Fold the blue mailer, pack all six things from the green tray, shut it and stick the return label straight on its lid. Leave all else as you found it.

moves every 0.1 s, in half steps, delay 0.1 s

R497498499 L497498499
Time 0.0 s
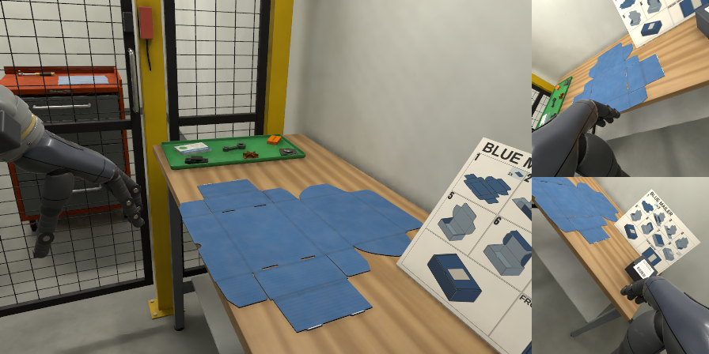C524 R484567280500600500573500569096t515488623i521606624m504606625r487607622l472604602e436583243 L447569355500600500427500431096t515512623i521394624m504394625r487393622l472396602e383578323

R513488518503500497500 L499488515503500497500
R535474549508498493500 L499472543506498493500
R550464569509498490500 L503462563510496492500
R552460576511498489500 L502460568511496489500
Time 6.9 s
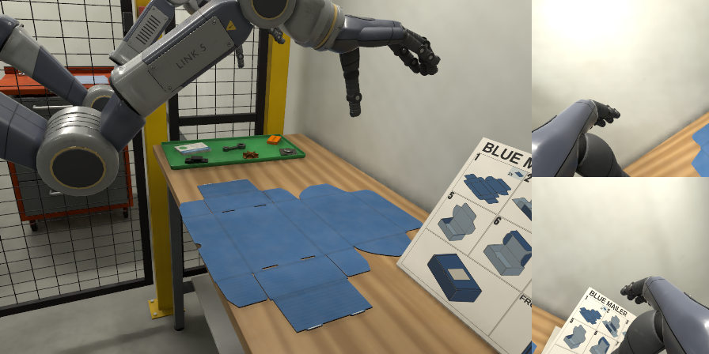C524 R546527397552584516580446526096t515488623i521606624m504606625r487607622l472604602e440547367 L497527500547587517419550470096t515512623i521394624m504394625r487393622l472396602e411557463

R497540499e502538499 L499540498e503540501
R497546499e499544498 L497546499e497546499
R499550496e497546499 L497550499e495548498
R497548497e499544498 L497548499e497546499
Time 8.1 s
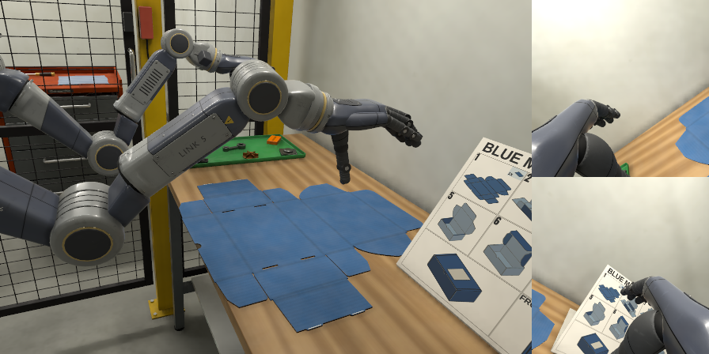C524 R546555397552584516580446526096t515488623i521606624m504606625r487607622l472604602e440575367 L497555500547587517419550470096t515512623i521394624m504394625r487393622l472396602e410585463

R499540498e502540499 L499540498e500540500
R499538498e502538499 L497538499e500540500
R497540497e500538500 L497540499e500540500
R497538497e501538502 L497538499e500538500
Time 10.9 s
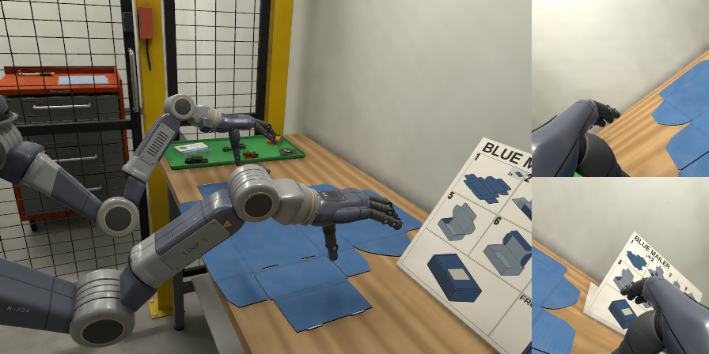C524 R546592396552584516580446526096t515488623i521606624m504606625r487607622l472604602e440612368 L497592500547587517419550470096t515512623i521394624m504394625r487393622l472396602e418618448

Le521466447
Le519462448
Le516460453
hold
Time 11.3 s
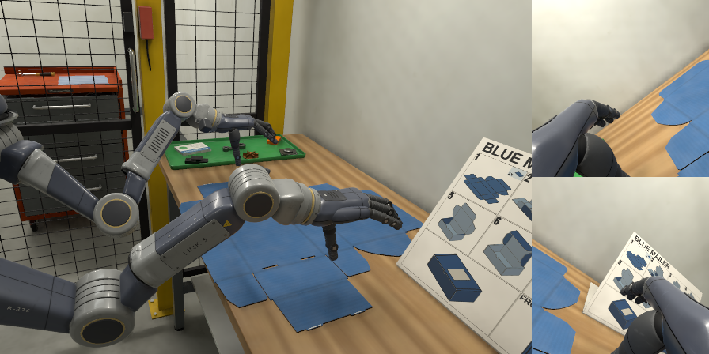C524 R546592396552584516580446526096t515488623i521606624m504606625r487607622l472604602e440612368 L497592500547587517419550470096t515512623i521394624m504394625r487393622l472396602e422611436

hold
hold
hold
Lt500504499i500495498m500498499
Lt498512494i500491495m500491495r500495497l500498498
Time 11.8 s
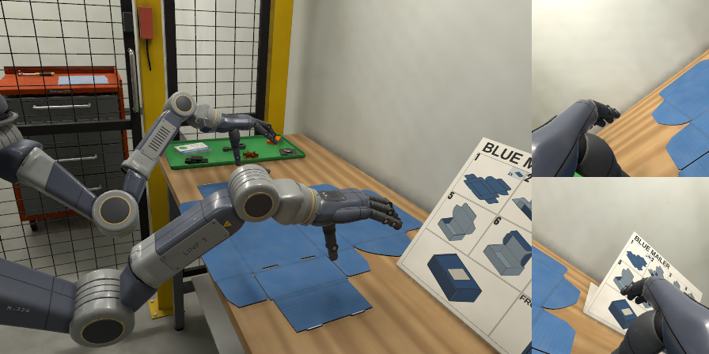C524 R546592396552584516580446526096t515488623i521606624m504606625r487607622l472604602e440612368 L497592500547587517419550470096t515512623i521394624m504394625r487393622l472396602e423608433

Lt501519489i500480487m500483489r500487492l499491494
Lt502519487i500480485m500482487r500483489l499487490
Lt500513489i500485488r500483487l497481483
Lt502507493i500493492m500491492
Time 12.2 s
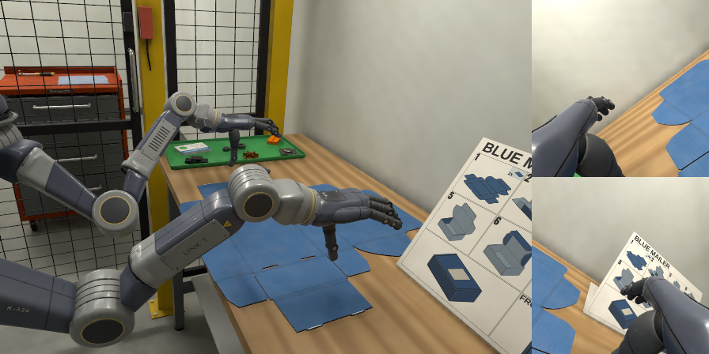C524 R546592396552584516580446526096t515488623i521606624m504606625r487607622l472604602e440612368 L497592500547587517419550470096t516532611i521375612m504376614r487379613l471386595e423608433

Lt499503497m500495496r500493494
Lt498501498l500497496
Lt499500499
Re495494521 Lr500499499
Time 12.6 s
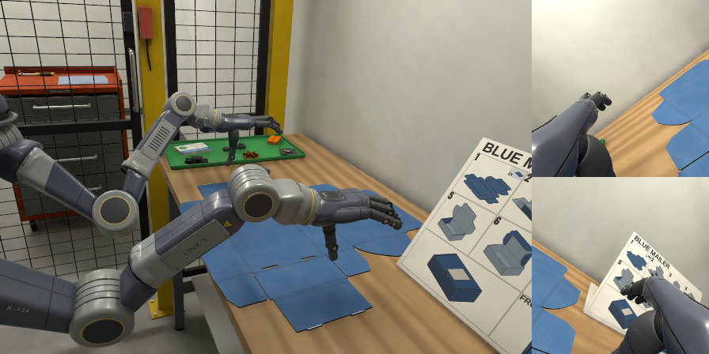C524 R546592396552584516580446526096t515488623i521606624m504606625r487607622l472604602e440612368 L497592500547587517419550470096t515536607i521371607m504370608r487370605l469376584e423608433

R497496499e488486541 Le502494495
Re485482546 L497498499
Re485480544
Re486478542
